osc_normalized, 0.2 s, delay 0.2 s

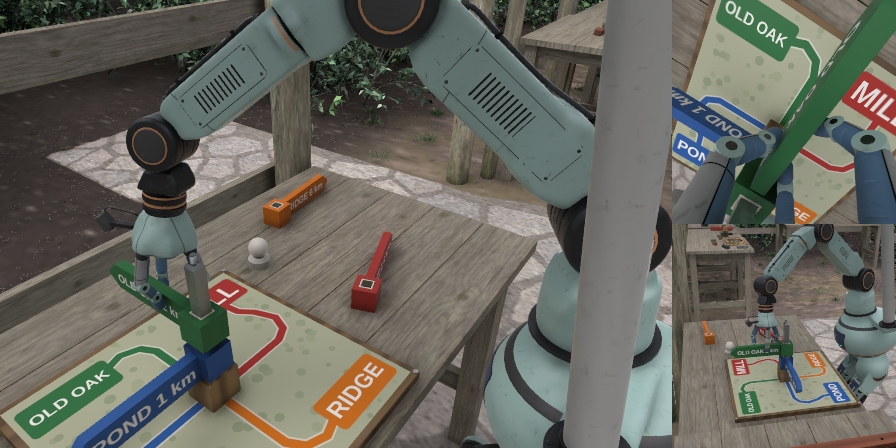R 485 308 915, 2 17 -99, 2 -99 -17, 38, tips 0 -9 147, 29 20 147, -30 19 147. Base. Camera -99 651 1434, 51 -68 -52, -80 -60 1

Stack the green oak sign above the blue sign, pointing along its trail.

[-0.005, -0.001, -0.011, 0.000, 0.000, 0.000, 0.68, 0.000, 0.000, 0.000, 0.000, 0.000, 0.000, 0.000, 0.000, 0.000, 0.000, 0.000, 0.000]
